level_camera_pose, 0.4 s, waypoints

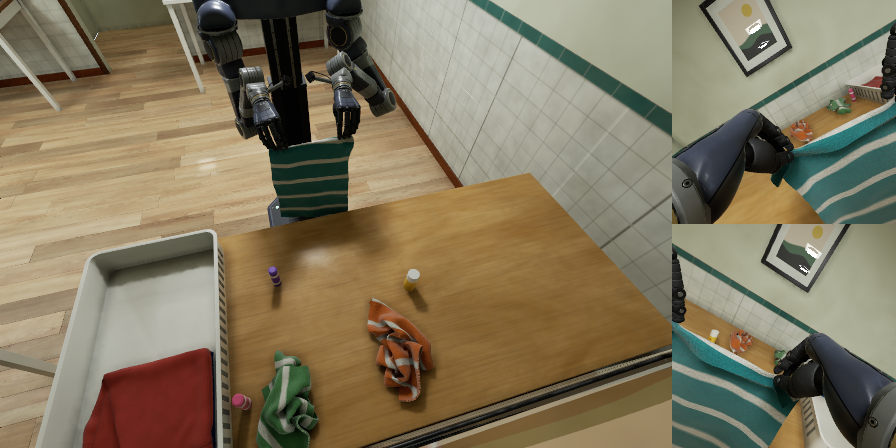R -173 601 753, 29 85 -44, 22 -50 -84, 0, tips 17 40 125, 23 55 127, 5 53 125, -12 47 121, -28 49 110. L 9 601 802, -4 85 -52, -23 50 83, 0, tips 15 -40 125, 21 -54 126, 4 -51 125, -13 -47 122, -27 -49 110. Base. Camera 1733, -1 80 59, 100 1 0
R457650438529585456522450416000t500500500i500500500m500500500r500500500l500500500 L502650451496585448477550583000t500500500i500500500m500500500r500500500l500500500 B500500500

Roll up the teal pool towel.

R457653438529585457522450416000t503533483i496478490m500491495 L502653451t504466483i498521491m501509495r500499500
